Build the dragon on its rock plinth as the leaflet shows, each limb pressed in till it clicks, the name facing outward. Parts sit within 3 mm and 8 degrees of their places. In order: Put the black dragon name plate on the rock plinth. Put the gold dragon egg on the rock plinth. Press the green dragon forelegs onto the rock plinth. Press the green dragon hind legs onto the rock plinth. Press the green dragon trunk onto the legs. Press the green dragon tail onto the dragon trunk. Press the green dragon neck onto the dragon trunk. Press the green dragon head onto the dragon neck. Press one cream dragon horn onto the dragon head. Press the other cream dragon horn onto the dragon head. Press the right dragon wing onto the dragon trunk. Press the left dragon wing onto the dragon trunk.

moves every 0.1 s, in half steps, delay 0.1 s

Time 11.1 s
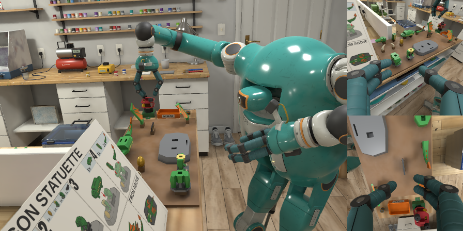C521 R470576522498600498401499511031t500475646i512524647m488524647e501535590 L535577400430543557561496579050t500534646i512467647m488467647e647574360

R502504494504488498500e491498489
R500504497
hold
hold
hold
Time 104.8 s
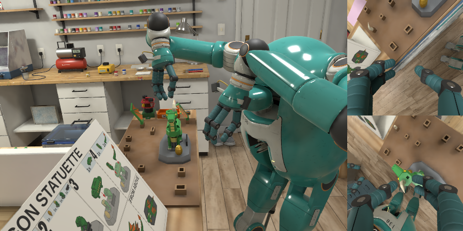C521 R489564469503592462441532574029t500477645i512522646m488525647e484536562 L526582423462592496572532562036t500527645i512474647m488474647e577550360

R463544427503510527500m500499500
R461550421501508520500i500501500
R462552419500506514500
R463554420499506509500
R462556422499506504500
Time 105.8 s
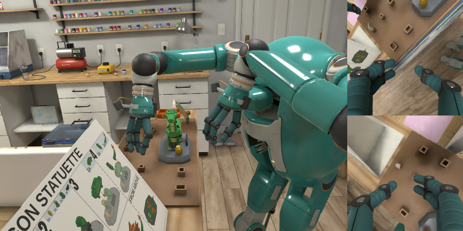C521 R468592428489593465446523581030t500476645i512523647m488524647e480549523 L526582423462592496572532562036t500527645i512474647m488474647e577550360

R488554455496500485500
R496534475
R498514489
hold
R500502500
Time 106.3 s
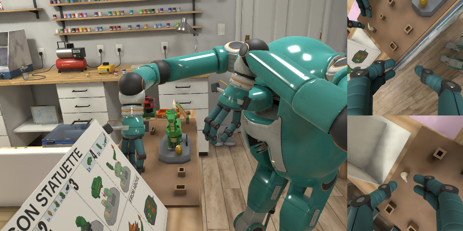C521 R466602419497593464448530580030t500476645i512523647m488524647e482555513 L526582423462592496572532562036t500527645i512474647m488474647e577550360

hold
hold
R496516488t500504500i500496500m500495500
R496532475t500505500i500495500m500494500
R499536474t500505500m500494500
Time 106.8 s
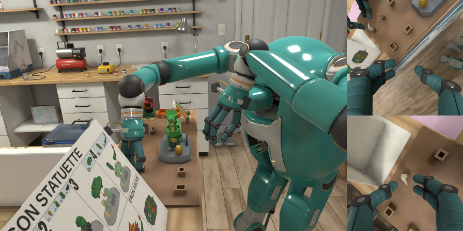C521 R465604418497593464448530580026t500478645i512522647m488521647e483556512 L526582423462592496572532562036t500527645i512474647m488474647e577550360

R497526480t500505500i500495500m500494500
R498514489t500505500i500495500m500494500
Rt500505500i500495500m500494500
Rt500505500i500495500m500494499
Rt500505500i500495500m500494499
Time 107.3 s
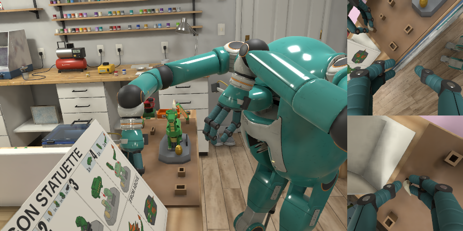C521 R465609414497593464448530580011t500486645i512514647m488513647e485559508 L526582423462592496572532562036t500527645i512474647m488474647e577550360

Rt500505500i500495500m500494500
Rt500505500i500495500m500500499
Rt500500499i500495500m500501500
Rt500499500i500495500
Rt500503499i500499499m500495499
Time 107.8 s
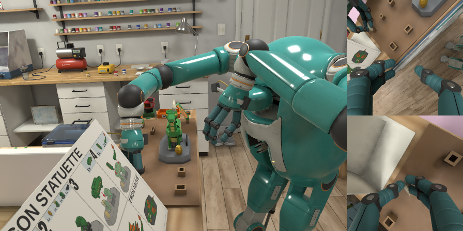C521 R465609414497593464448530580002t500490645i512507647m488512647e485559508 L526582423462592496572532562036t500527645i512474647m488474647e577550360

Rt500507498i500498498m500493498
Rt500509497i500497498m500492497
Rt500506497i500499499m500493497
Rt500505498i500499500
Rm500492497
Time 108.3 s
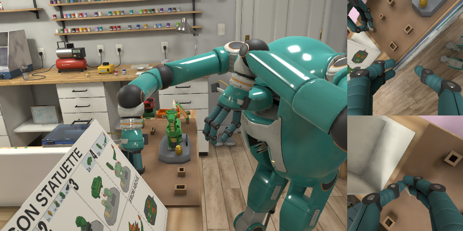C521 R465609414497593464448530580000t500492645i512504645m488511647e485559508 L526582423462592496572532562036t500527645i512474647m488474647e577550360

hold
hold
Rt500506497i500499499
R500498500
R500486500m500491497
R500470503
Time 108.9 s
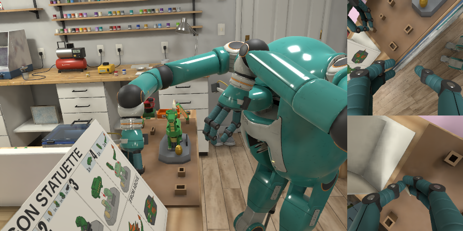C521 R465609414497593464448530580000t500492645i512504645m488511647e485559508 L526582423462592496572532562036t500527645i512474647m488474647e577550360

R506450512500502510500i500499500
R516438526502504518500
R525430547502504521500m500491496
R531428564502504518500t500507497
R534428573501502513500i500498499m500490496
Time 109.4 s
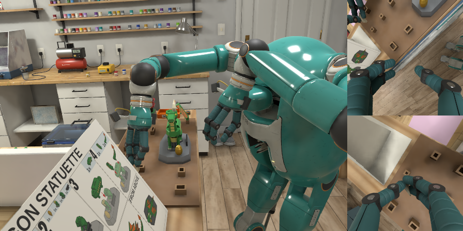C521 R469593422484592465447522582000t500492645i512503645m488510647e482551514 L526582423462592496572532562036t500527645i512474647m488474647e577550360

R536432577501500508500
R537434580502500504500
R535434581
R537436583
R537438583501500496500e506460571
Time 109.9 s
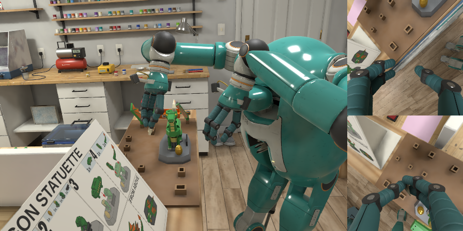C521 R479574443478591465446519582000t500492645i512503644m488510647e479540533 L526582423462592496572532562036t500527645i512474647m488474647e577550360

R537440583500498490500
R534446583500496486500
R532464576501496478500
R527486563501494474500
R515512538501496478500
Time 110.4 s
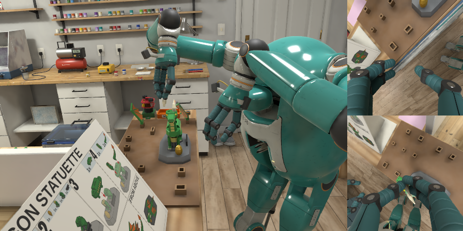C521 R488561464490592463447526581000t500492645i512503644m488510647e482532553 L526582423462592496572532562036t500527645i512474647m488474647e577550360

R504526512499498487500
R500520500
R501508498
R500502500501500498500
hold
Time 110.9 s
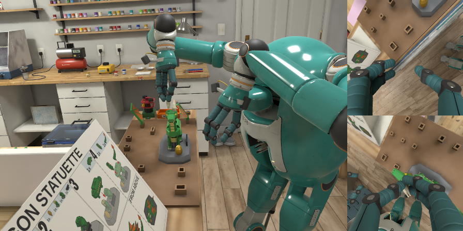C521 R490565467498593463448531580000t500492645i512503644m488510647e483535559 L526582423462592496572532562036t500527645i512474647m488474647e577550360

hold
hold
R498504499498492499500
R497506498500484497500
R498508499500488497500
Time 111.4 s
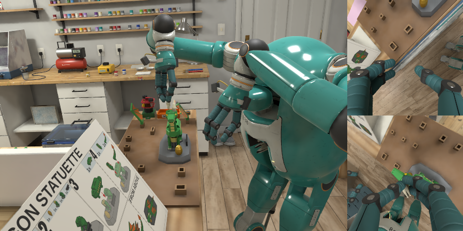C521 R490566467500593463445531578000t500492645i512503644m488510647e483536559 L526582423462592496572532562036t500527645i512474647m488474647e577550360

R500508500
R500510500
R500510500
R500510500
R500506500
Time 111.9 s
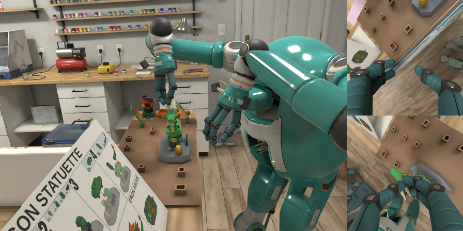C521 R490568467503593463443532576000t500492645i512503644m488510647e483538559 L526582423462592496572532562036t500527645i512474647m488474647e577550360

hold
hold
R502504501t500508497i500498499m500488495
R502508501497500500500t500513494i500494497m500485493
Rm500484493
R498504499i500494497
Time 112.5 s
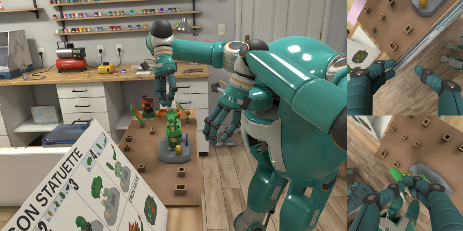C521 R490570467502593462443532575000t500493645i512502644m488510647e483539560 L526582423462592496572532562036t500527645i512474647m488474647e577550360

R498510499t500513494
R500516500
R500520500m500484493
R500524500
hold
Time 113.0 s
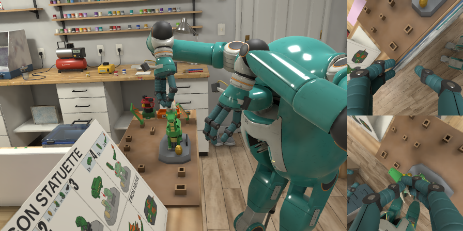C521 R489571467502592461443533575000t500493645i512501644m488510647e483539561 L526582423462592496572532562036t500527645i512474647m488474647e577550360

R503520500503500500500t500515493m500486495
R503510500
R502500501
R500498500
R500496500
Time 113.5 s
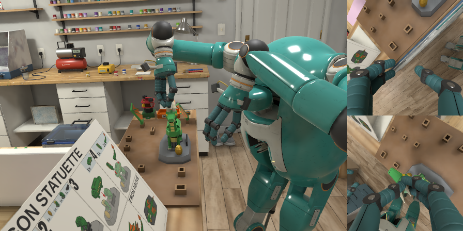C521 R490570467502592462443532575000t500494645i512501643m488510647e483539561 L526582423462592496572532562036t500527645i512474647m488474647e577551360

Rt500514493m500484493
R500498500499502502500
hold
R500498500500500500500
Rt500510495i500496499m500487495
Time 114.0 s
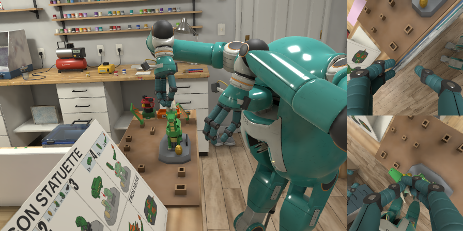C521 R490570467501592462443532576000t500494645i512501644m488511648e483539561 L526582423462592496572533562036t500527645i512474647m488474647e577550360

R500498500502500501500t500504498i500499499m500496498
R501500498500502503500t500499500i500501500m500501500
R501500498500502503500t500498500i500502500m500502500
R500496503t500497500i500503500m500503500
R501480516t500496500i500504500m500504500
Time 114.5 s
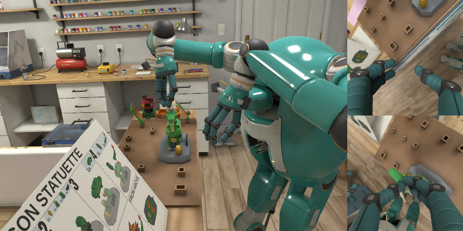C521 R490570467500593462443531576000t500492645i512503644m488513648e483538560 L526582423462592496572533562036t500527645i512474647m488474647e577550360

R499464529503498502500t500488500i500514501m500510499
R497466539510494514500t500486500i500516502
R490476545514490525500i500514502m500506499
R478490558519488528500e517472532
R468504573519486528500i500504501
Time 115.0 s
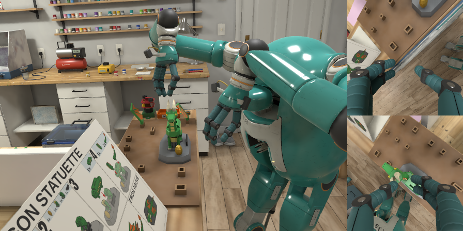C521 R488562477490595469436517575027t500477645i512519646m488523647e485533564 L526582423462592496572532562036t500527645i512474647m488474647e577550360

R458516583515484523500
R454522590511484515500
R451526590509484509500i500501500
R449528589507484505500
R448530588503484502500
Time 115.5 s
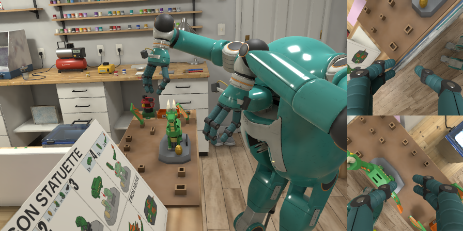C521 R476568501478595478425498566029t500476645i512522646m488523647e496531583 L526582423462592496572532562036t500527645i512474647m488474647e577550360

R449530589503484500500
R449532589501484496500
R448532588496482492500
R448532588493482490500
R448532588490480486500
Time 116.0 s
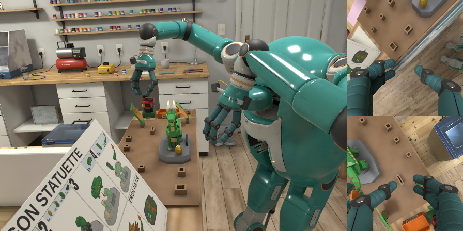C521 R462576525485595474415502553029t500476645i512523646m488523647e514525599 L526582423462592496572532562036t500527645i512474647m488474647e577550360

R446534587487480484500
R447536585484478481500
R452534574482478477500
R460532563480480476500
R468530548480482476500e451544475
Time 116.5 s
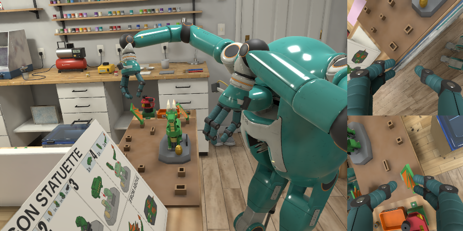C521 R449585547509591459409525534029t500476645i512523646m488523647e514528600 L526582423462592496572532562036t500527645i512474647m488474647e577550360

R475526539479482478500
R482522526477484477500
R488528516479486475500
R500530500479488478500
R512534484479490481500
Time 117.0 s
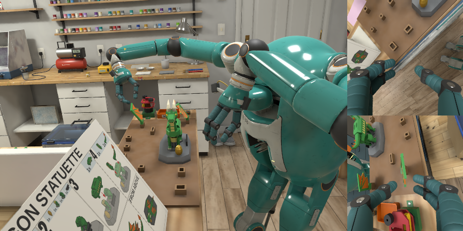C521 R445592555535575444414549512029t500476645i512523646m488523647e500542591 L526582423462592496572532562036t500527645i512474647m488474647e577550360

R522540472488494489500
R527542465
R520528475500500500500
R508512489
hold
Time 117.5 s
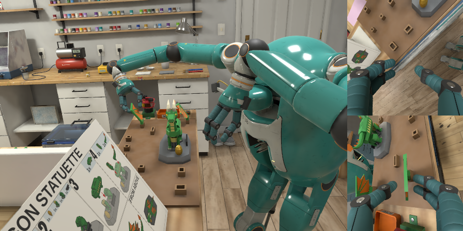C521 R450601548543568440417556505029t500476645i512523646m488523647e499548590 L526582423462592496572532562036t500527645i512474647m488474647e577550360

hold
hold
R509514487t500503500i500496500m500495500
R519528477t500504500
R520530475t500504500i500495500m500495500
R514522480t500504500i500495500m500495500
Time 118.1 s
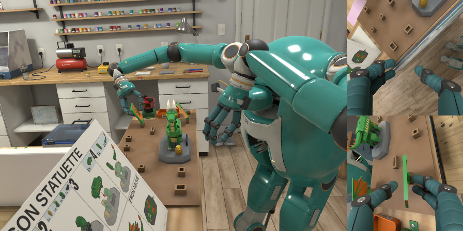C521 R452604545543568440417556505024t500479645i512520646m488520647e500549591 L526582423462592496572532562036t500527645i512474647m488474647e577550360

R507512490t500504500i500495500m500495500
Rt500504500i500495500m500495500
R500500500t500504500i500495500m500494500
Rt500504500i500495500m500494500
Rt500504500i500495500m500494500
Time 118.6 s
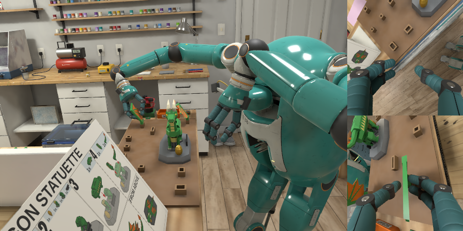C521 R454607542542568440417556505011t500485645i512513647m488513647e500549592 L526582423462592496572532562036t500527645i512474647m488474647e577550360

Rt500504500i500495500m500494499
Rt500504500i500495500m500494499
Rt500504501i500495500m500499500
Rt500504498i500497498m500495498
Rt500515492i500489494m500487493
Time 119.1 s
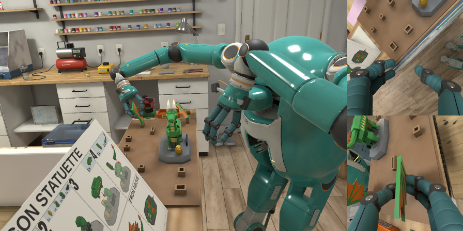C521 R454607542542568440417556505001t500489646i512507647m488508647e500549592 L526582423462592496572532562036t500527645i512474647m488474647e577550360

Rt500524485i500481489m500479488
R500498500t500525484i500480489m500478488
R500486500t500525484i500480489m500478488
R500474500502500501500t500525485
R501466498507502510500t500524485
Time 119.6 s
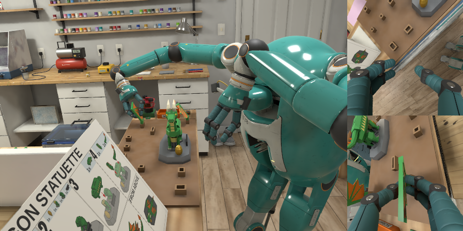C521 R454606542542568440417556505000t500492644i512506646m488506646e500548592 L526582423462592496572532562036t500527645i512474647m488474647e577550360

R503466495513504519500
R507468490518504527500
R510472485519504528500
R514472480519506528500
R517472473519506528500
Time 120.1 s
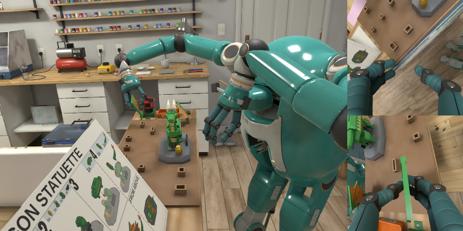C521 R455598541527582449409539514000t500492644i512506646m488506646e507537597 L526582423462592496572532562036t500527645i512474647m488474647e577550360

R523472465521504529500
R527470458520504531500
R537464445518504530500
R545460434516504526500
R548460426513504519500
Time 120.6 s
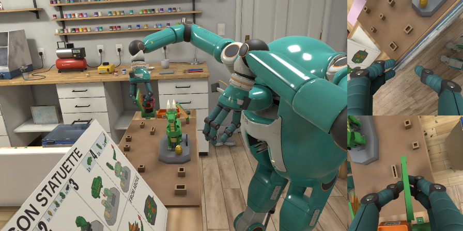C521 R461590530500594465403508523000t500492644i512506646m488506646e516526600 L526582423462592496572532562036t500527645i512474647m488474647e577550360

R548460421510502514500
R548462419
R548462419500500500500
R547464420494498491500e445520456
R545468422488496482500
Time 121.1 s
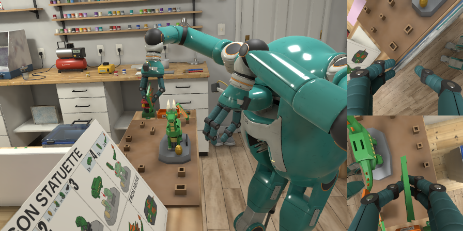C521 R474579509489595472403496524000t500492644i512506646m488506646e506531594 L526582423462592496572532562036t500527645i512474647m488474647e577550360

R543474430483496476500
R536478439481496472500
R528488454479494471500
R521496463479494471500
R514502473479494471500
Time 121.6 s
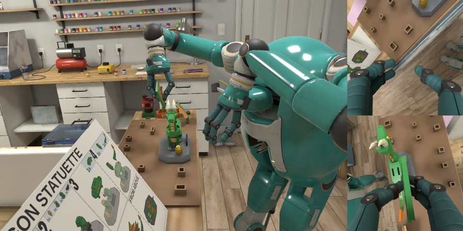C521 R485572490511590458404520519000t500492644i512506646m488506646e497536586 L526582423462592496572532562036t500527645i512474647m488474647e577550360

R509506480479494471500
R506512487479494471500
R503520492478496472500
R501526496485498480500
R501526498491498489500
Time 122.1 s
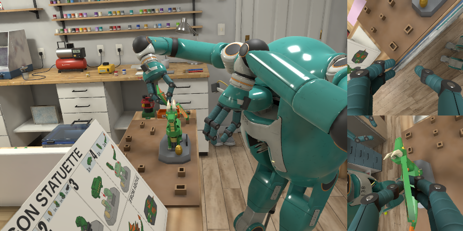C521 R488575485536574443413548507000t500492644i512506646m488506646e496543586 L526582423462592496572532562036t500527645i512474647m488474647e577550360

R500518500
R500508500498500499500
hold
hold
R498506499506506509500
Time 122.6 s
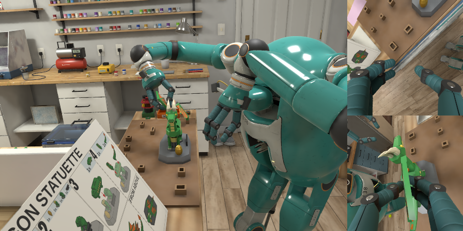C521 R488579485540569440415553504000t500492644i512506646m488506646e496546587 L526582423462592496572532562036t500527645i512474647m488474647e577550360

R498510499508512516500
R500508500506508512500
R500508500
R500510500
R500512500
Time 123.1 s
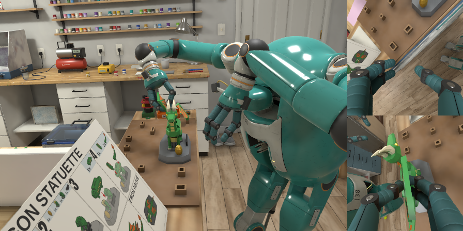C521 R488581485531575442412546511000t500492644i512506646m488506646e497544588 L526582423462592496572532562036t500527645i512474647m488474647e577550360

R500508500
R500506500
hold
hold
Rt500523487i500479489m500477488
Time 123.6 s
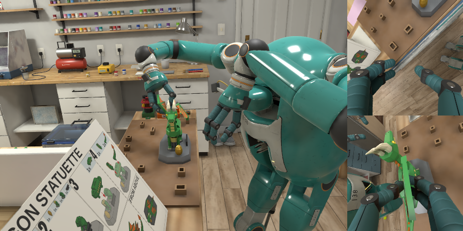C521 R487583485532575442412546511000t500492644i512506646m488506646e497544588 L526582423462592496572532562036t500527645i512474647m488474647e577550360

hold
hold
R500506500
R500514500e500498500
R500516500
R500514500
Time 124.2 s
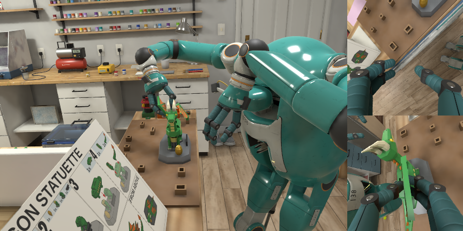C521 R487584485532575442412546511000t500492644i512506646m488506646e497544588 L526582423462592496572532562036t500527645i512474647m488474647e577550360

R500518500
R500522500
hold
Rt500526484i500481489m500480488
R503510500
R503502500
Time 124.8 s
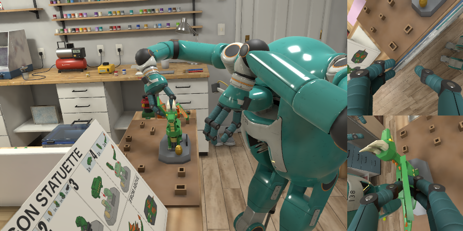C521 R487585485531574441412546511000t500491644i512505645m488505646e497545588 L526582423462592496572532562036t500527645i512474647m488474647e577550360

R503498500
R502496501
R500496500
Rt500525486i500480489m500478488
hold
hold
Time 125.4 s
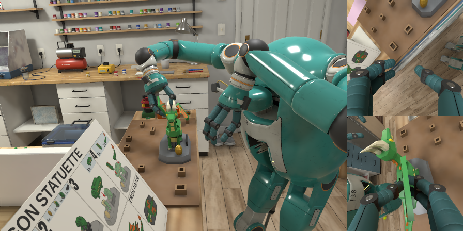C521 R487584485532575442412546511000t500492644i512505646m488506646e497544588 L526582423462592496572532562036t500527645i512474647m488474647e577550360

R500498500t500513494i500489495m500488495 L500500500506486499500e506490499
R500500500t500500499i500499500m500499500 L500500500512470501500e507480497
Rt500498500i500501500m500501500 L500500500513466502500
R498498503t500497499i500502499m500502499 L503504500514466500500
R490482515t500497499i500503499m500503499 L501500498514466500500
